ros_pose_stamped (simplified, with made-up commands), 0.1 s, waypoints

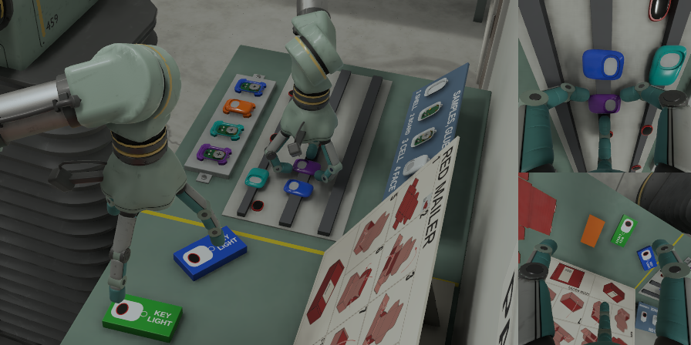R 464 -411 220, 0 0 -100, 0 100 0, 142, tips 0 -82 147, 71 41 147, -71 41 147. L 527 33 0, 0 0 -100, -84 -54 0, 48, tips 0 32 133, 28 -16 133, -27 -16 133. Camera 821 -1009 946, -26 70 -66, 93 36 2
right_pose: {position: {x: 0.4642, y: -0.4105, z: 0.2204}, orientation: {x: -0.001, y: -1.000, z: -0.001, w: 0.001}}
right_gripper: {position: 0.1421}
right_thumb: {thumb_x: 0.0000, thumb_y: -0.0818, thumb_z: 0.1467}
right_index: {index_x: 0.0707, index_y: 0.0408, index_z: 0.1467}
right_middle: {middle_x: -0.0707, middle_y: 0.0408, middle_z: 0.1467}
left_pose: {position: {x: 0.5274, y: 0.0332, z: -0.0002}, orientation: {x: -0.879, y: 0.477, z: 0.000, w: 0.002}}
left_gripper: {position: 0.0476}
left_thumb: {thumb_x: 0.0000, thumb_y: 0.0321, thumb_z: 0.1328}
left_index: {index_x: 0.0276, index_y: -0.0158, index_z: 0.1333}
left_middle: {middle_x: -0.0273, middle_y: -0.0156, middle_z: 0.1326}

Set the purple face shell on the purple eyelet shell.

right_pose: {position: {x: 0.4641, y: -0.4105, z: 0.2205}, orientation: {x: -0.001, y: -1.000, z: 0.000, w: 0.001}}
left_pose: {position: {x: 0.5274, y: 0.0331, z: -0.0003}, orientation: {x: -0.877, y: 0.481, z: 0.000, w: 0.002}}
left_gripper: {position: 0.0427}
left_thumb: {thumb_x: 0.0000, thumb_y: 0.0281, thumb_z: 0.1328}
left_index: {index_x: 0.0246, index_y: -0.0138, index_z: 0.1323}
left_middle: {middle_x: -0.0233, middle_y: -0.0136, middle_z: 0.1326}
